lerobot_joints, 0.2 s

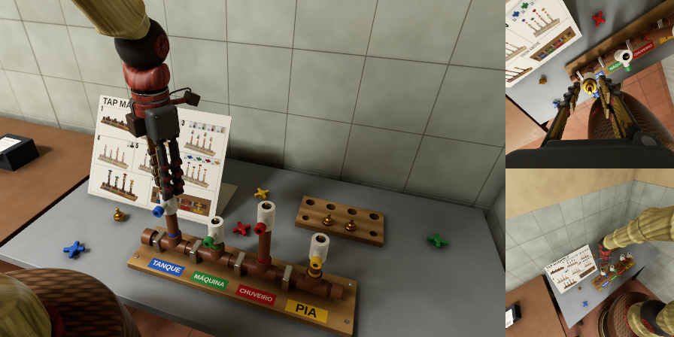R joints 26 -11 35 117 0 39 -156, 369 -168 229, -1 0 -100, -77 -64 0, 41. Torso joints 263. Base. Camera -177 -322 638, 82 -4 -57, -4 -100 2
{"j1.pos": 26.5, "j2.pos": -11.1, "j3.pos": 34.7, "j4.pos": 117.3, "j5.pos": -0.2, "j6.pos": 39.3, "j7.pos": -156.3, "grip.pos": 31, "t1.pos": 262.7, "forward.pos": 0.0, "left.pos": 0.0, "turn_left.pos": 0.0}

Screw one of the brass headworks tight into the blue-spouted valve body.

{"j1.pos": 26.8, "j2.pos": -11.2, "j3.pos": 34.8, "j4.pos": 117.4, "j5.pos": 0.5, "j6.pos": 39.1, "j7.pos": -163.8, "grip.pos": 1, "t1.pos": 262.7, "forward.pos": 0.0, "left.pos": 0.0, "turn_left.pos": 0.0}
